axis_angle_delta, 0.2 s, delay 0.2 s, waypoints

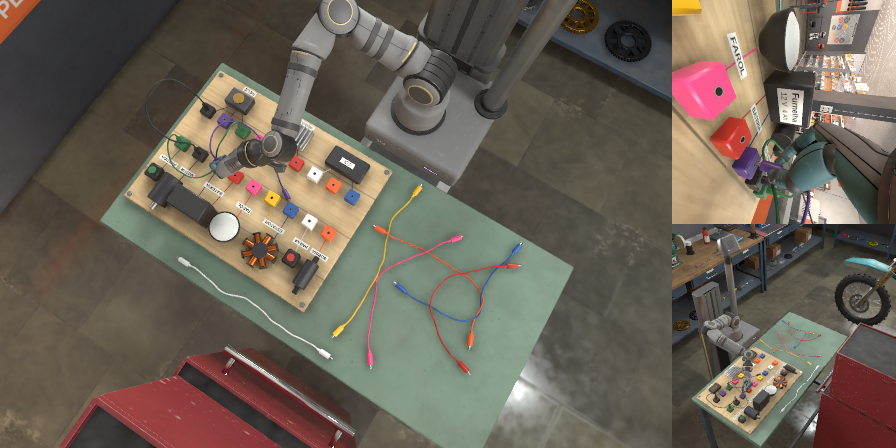R 475 -358 59, -14 -72 -68, 97 -25 6, 2, tips 13 29 105, 13 49 106, 6 38 52. Base. Camera 685 124 1159, -20 -12 -97, -53 85 0

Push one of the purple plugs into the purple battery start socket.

position: -0.1 -0.2 -0.2; rotation: 0.92 0.39 0.02 0.1; gripper: 0.0; thumb: 0.1 1.1 -0.4; index: 0.2 -1.1 -0.4; middle: 0.0 0.0 0.0
base: 0.0 0.0 0.0
